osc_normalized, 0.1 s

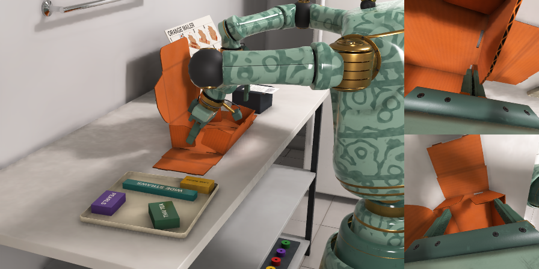R 536 -125 110, 1 2 -100, -100 -10 -1, 99. L 552 116 38, 43 4 -90, -10 100 0, 2. Base. Camera -157 1545 632, 40 -85 -34, -90 -43 1

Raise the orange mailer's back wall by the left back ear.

[0.000, 0.000, 0.000, 0.000, 0.000, 0.000, -0.80, 0.000, 0.000, 0.000, 0.000, 0.000, 0.000, 1.00, 0.000, 0.000, 0.000]
